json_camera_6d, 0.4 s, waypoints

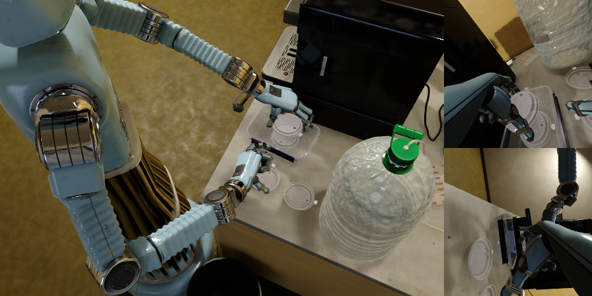R 129 58 1213, 72 31 62, 8 -93 36, 73, tips 16 23 127, 16 155 128, 7 69 81, -9 63 73, -21 61 63. L 200 -75 1278, 1 58 81, -99 -9 8, 90, tips 19 -38 130, 26 -147 129, 7 -143 130, -10 -63 72, -21 -61 63. Camera 1183, -7 -50 -86
{"right": {"position": [0.129, 0.058, 1.213], "rotation": [-0.691, 0.212, 0.691, 0.079, -0.928, 0.364], "gripper": 0.073, "thumb": [0.016, 0.023, 0.127], "index": [0.016, 0.155, 0.128], "middle": [0.007, 0.069, 0.081], "ring": [-0.009, 0.063, 0.073], "little": [-0.021, 0.061, 0.063]}, "left": {"position": [0.200, -0.075, 1.278], "rotation": [-0.121, 0.809, -0.576, -0.993, -0.092, 0.078], "gripper": 0.090, "thumb": [0.019, -0.038, 0.130], "index": [0.026, -0.147, 0.129], "middle": [0.007, -0.143, 0.130], "ring": [-0.010, -0.063, 0.072], "little": [-0.021, -0.061, 0.063]}}

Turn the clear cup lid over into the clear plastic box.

{"right": {"position": [0.124, 0.056, 1.218], "rotation": [-0.618, 0.355, 0.702, 0.017, -0.886, 0.464], "gripper": 0.073, "thumb": [0.016, 0.023, 0.127], "index": [0.016, 0.155, 0.128], "middle": [0.007, 0.069, 0.081], "ring": [-0.009, 0.063, 0.072], "little": [-0.020, 0.060, 0.063]}, "left": {"position": [0.202, -0.079, 1.287], "rotation": [-0.190, 0.854, -0.484, -0.979, -0.131, 0.154], "gripper": 0.076, "thumb": [0.019, -0.043, 0.131], "index": [0.026, -0.145, 0.129], "middle": [0.007, -0.138, 0.131], "ring": [-0.010, -0.063, 0.072], "little": [-0.020, -0.061, 0.063]}}
